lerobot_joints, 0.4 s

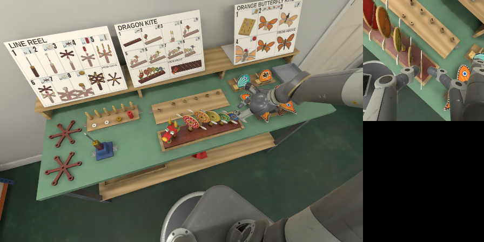R joints 3 21 23 119 24 42 -28, 501 272 158, 2 50 -87, 99 11 8, 18, tips 0 -22 175, 30 112 167, 0 20 177, -30 112 167. Torso joints 729. Base. Head 40 59. Camera -7 200 782, 39 33 -86, 64 -77 0
{"j1.pos": 3.3, "j2.pos": 20.9, "j3.pos": 23.4, "j4.pos": 119.0, "j5.pos": 23.9, "j6.pos": 41.9, "j7.pos": -28.0, "grip.pos": 12, "thumb_x.pos": 0.0, "thumb_y.pos": -21.6, "thumb_z.pos": 175.4, "index_x.pos": 30.3, "index_y.pos": 112.4, "index_z.pos": 167.2, "middle_x.pos": 0.0, "middle_y.pos": 19.8, "middle_z.pos": 177.4, "ring_x.pos": -30.3, "ring_y.pos": 111.5, "ring_z.pos": 167.3, "t1.pos": 729.1, "forward.pos": 0.0, "left.pos": 0.0, "turn_left.pos": 0.0, "pan.pos": 39.7, "tilt.pos": 59.2}

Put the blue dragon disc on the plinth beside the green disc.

{"j1.pos": 6.4, "j2.pos": 10.4, "j3.pos": 22.7, "j4.pos": 119.0, "j5.pos": 19.3, "j6.pos": 55.1, "j7.pos": -29.1, "grip.pos": 17, "thumb_x.pos": 0.0, "thumb_y.pos": -25.8, "thumb_z.pos": 176.0, "index_x.pos": 30.3, "index_y.pos": 125.1, "index_z.pos": 156.4, "middle_x.pos": 0.0, "middle_y.pos": 23.7, "middle_z.pos": 177.7, "ring_x.pos": -30.3, "ring_y.pos": 124.4, "ring_z.pos": 157.3, "t1.pos": 729.0, "forward.pos": 0.1, "left.pos": 0.0, "turn_left.pos": 0.0, "pan.pos": 39.7, "tilt.pos": 59.2}
